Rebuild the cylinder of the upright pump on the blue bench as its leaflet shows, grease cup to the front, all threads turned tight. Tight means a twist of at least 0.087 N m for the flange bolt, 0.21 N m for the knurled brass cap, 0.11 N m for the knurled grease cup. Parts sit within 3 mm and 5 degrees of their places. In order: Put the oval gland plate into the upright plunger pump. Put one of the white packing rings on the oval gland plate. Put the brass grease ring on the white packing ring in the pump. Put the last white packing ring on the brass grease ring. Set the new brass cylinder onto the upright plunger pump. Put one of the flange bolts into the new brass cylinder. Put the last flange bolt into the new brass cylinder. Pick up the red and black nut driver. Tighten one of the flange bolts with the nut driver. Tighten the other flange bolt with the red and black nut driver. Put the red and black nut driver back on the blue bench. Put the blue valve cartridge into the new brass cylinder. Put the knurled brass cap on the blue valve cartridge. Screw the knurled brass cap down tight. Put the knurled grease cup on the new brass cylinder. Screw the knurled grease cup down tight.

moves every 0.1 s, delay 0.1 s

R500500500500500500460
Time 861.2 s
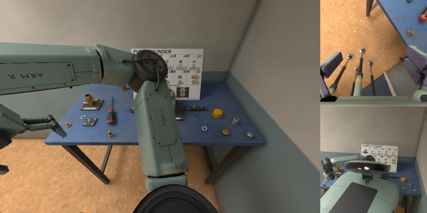C543 R422576288498599516564489576120e495541327

R503502506500502502500
R509506514501504505500
R516511526501507508500
R522515536501510510500
R526517543501513510500e562516505
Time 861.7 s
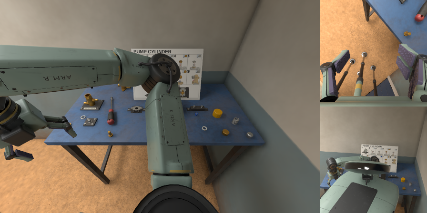C543 R427580297491598517571494570093e504544330

R529519547501514510500e567515499
R530519548501514508500
R531520549500515507500
R531521550500515505500
R530519548501515502500
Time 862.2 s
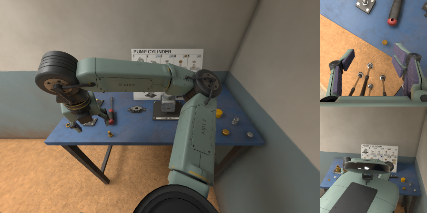C543 R443591323480596522587507549080e537556330

R531520549501516501500e532518490
R530520548502515501500e526519491
R531520549502516501500
R531519548502516501500
R529518546502514501500
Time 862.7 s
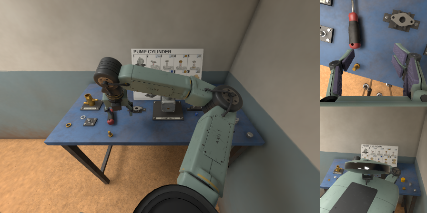C543 R458601347484595528597509525080e555566324

R527517543502513501500
R522515536502512501500
R515510525502508501500
R508505514501504500500
R503502506501502500500
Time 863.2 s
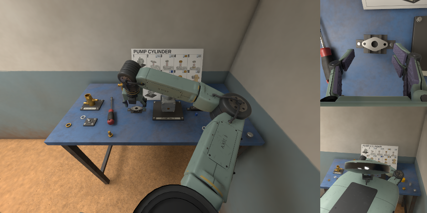C543 R472610369489594534599511502080e562572320

hold
hold
R498502504491500497500
R497506508482499494500
R496510509479499493500
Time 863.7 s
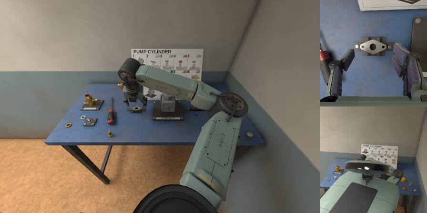C543 R472610371492596526600508500080e560571322

R496512508480499494500
R497513505486500496500e479495510
R499513502493500498500e490493504
R501507501
hold
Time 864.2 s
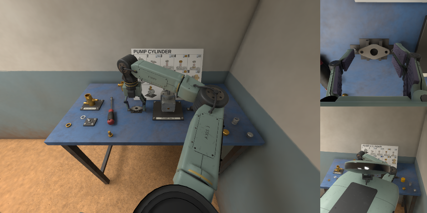C543 R470617374500600499600500500080e548569328

R500501500
hold
R500500500500500500480
hold
hold
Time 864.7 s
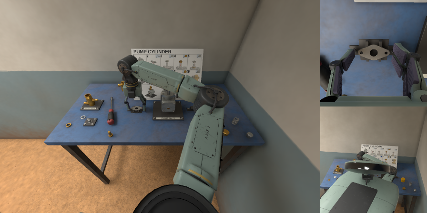C543 R470617374500600500600500501077e548569328

hold
hold
hold
R500500500500500500493
R500500500500500500504
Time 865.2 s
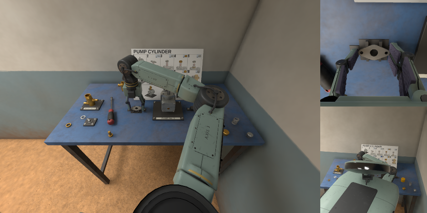C543 R470617374500600500600500501064e548569328

hold
hold
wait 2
R501489500501500500500
R503477499504500500500
R512464498512500502500
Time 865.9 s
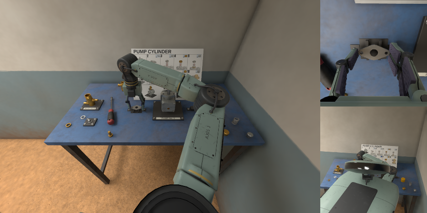C543 R471614373500600501600500501064e548568328

R521457498518500504500
R529452497519501505500
R532453496516501503500
R536453496511500500500
R539454497505500499500e520485477
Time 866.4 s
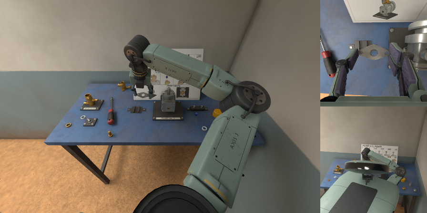C543 R484590372494595531600506501064e564558316

R543459498498501498500e514488482
R546467500491501497500
R548477502484500497500e501480489
R547487503479500497500e495478493
R537496504481501498500
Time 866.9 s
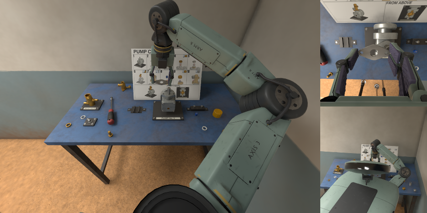C543 R509572372498598518600502500064e572549306

R524501504486501498500
R513502502492500498500
hold
hold
hold
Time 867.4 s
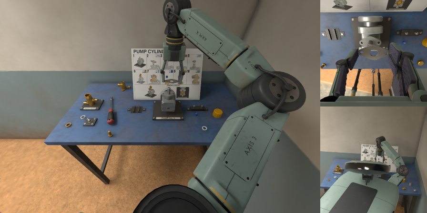C543 R518571373500600500600500499064e569546307

hold
hold
R495510500500499500500
R491519499500498500500e502502500
R493519500e503496495
R497515500500499501500e503497495
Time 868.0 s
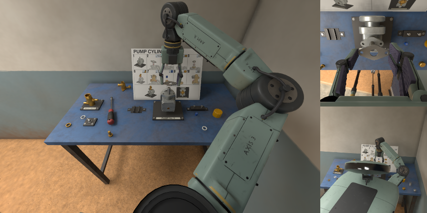C543 R516576373500600500600500501064e569547307

R500512500
R500510500
R500512500
R500516500
R500518500
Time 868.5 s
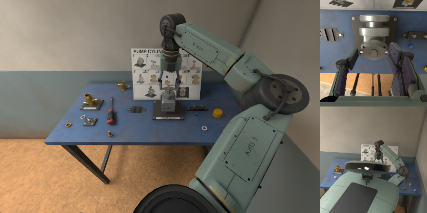C543 R515583373500600500600500502064e571547306

R500516500
R500510500
hold
hold
R500501500500500500510
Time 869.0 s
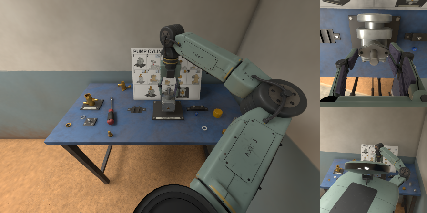C543 R515589373500600500600500502064e572550306

hold
hold
hold
hold
hold
R500488499
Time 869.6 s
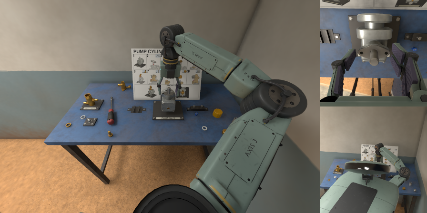C543 R515590373500600500600500502074e572550306

R501478496502500500500
R505479479511500499500
R512488462520500497466
R523502455520500497500e542507441
R533516456514500497500e540519440
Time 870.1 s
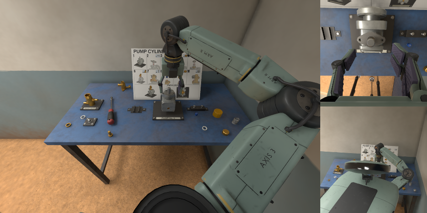C543 R518582364502599516600498501074e580546294

R542525463507501496500e532523445
R546528469502501496500
R547531471499501496500
R545532473497501496500
R541531475497500496500
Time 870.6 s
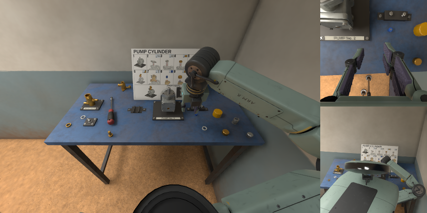C543 R538593346508595531600491500041e597559264

R537529476498500496500
R528523481499501497500
R519515488499501498500
R510508494
hold
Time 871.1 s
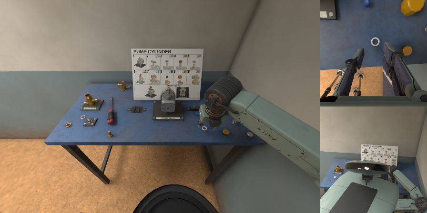C543 R558608334514595528599485499040e600569244

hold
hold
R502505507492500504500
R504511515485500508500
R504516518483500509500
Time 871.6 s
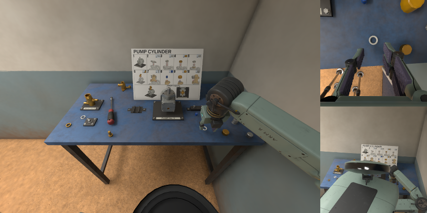C543 R559610334513597523599487500040e600569246

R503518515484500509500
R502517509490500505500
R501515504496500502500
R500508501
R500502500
